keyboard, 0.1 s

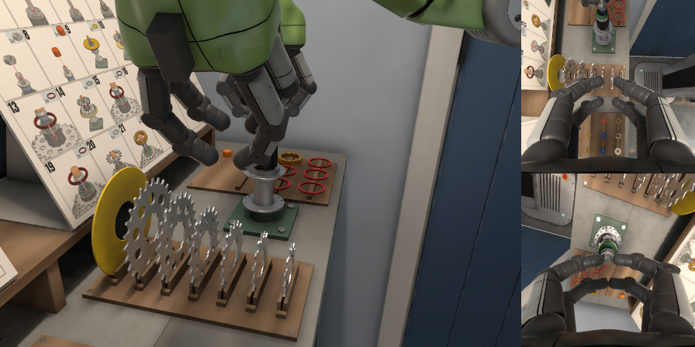R 8 160 538, -1 100 0, -100 -1 -6, 11, tips 18 -14 130, 18 14 131, -18 8 128, -18 -8 128. L -22 110 320, 13 85 51, 97 0 -24, 12, tips 18 14 147, 18 -14 146, -18 -14 146, -18 14 146. Base. Camera 300, 1 41 91, 100 -2 0

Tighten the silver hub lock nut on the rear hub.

R> d3 s1 e13 x11
